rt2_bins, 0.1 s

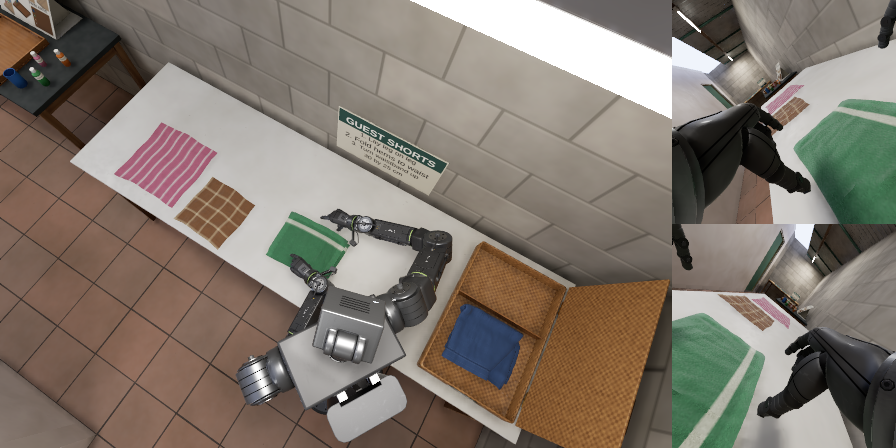R 514 -209 137, 27 28 -92, 78 50 38, 51, tips 13 -4 104, 12 83 105, 6 37 63, -8 34 55, -18 33 50. L 416 -23 139, 38 6 -92, -85 -36 -38, 52, tips 13 4 105, 12 -83 105, 6 -37 62, -8 -34 56, -18 -33 50. Base. Camera 47 38 1583, 30 -17 -94, -44 -90 3

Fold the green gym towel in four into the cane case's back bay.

0 128 128 128 128 128 128 93 128 128 128 128 128 128 128 128 128 128 128 128 128 128 128 128 128 128 128 128 128 92 128 128 128 128 128 128 128 128 128 128 128 128 128 128 128 127 123 132
